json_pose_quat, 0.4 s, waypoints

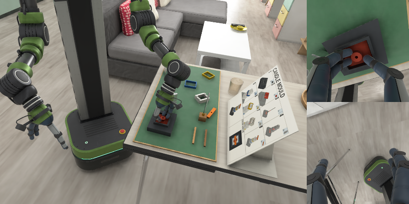R 600 -289 860, 13 -1 -99, -75 -66 -9, 126, tips 0 -75 146, 12 74 147, -12 74 147. L 615 184 816, -3 2 -100, 34 -94 -3, 23, tips 0 20 145, 12 -20 146, -12 -20 146. Base. Camera 1228 -200 1518, -67 36 -65, 43 90 6
{"right": {"position": [0.600, -0.289, 0.860], "rotation": [0.022, -0.909, 0.412, -0.061], "gripper": 0.126, "thumb": [0.000, -0.075, 0.146], "index": [0.012, 0.074, 0.147], "middle": [-0.012, 0.074, 0.147]}, "left": {"position": [0.615, 0.184, 0.816], "rotation": [0.013, -0.985, -0.173, 0.013], "gripper": 0.023, "thumb": [0.000, 0.020, 0.145], "index": [0.012, -0.020, 0.146], "middle": [-0.012, -0.020, 0.146]}, "base": [0.000, 0.000, 0.000]}

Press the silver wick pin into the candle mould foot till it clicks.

{"left": {"position": [0.608, 0.222, 0.892], "rotation": [0.018, -0.970, -0.140, -0.199], "gripper": 0.031, "thumb": [0.000, 0.025, 0.145], "index": [0.012, -0.023, 0.146], "middle": [-0.012, -0.024, 0.146]}}
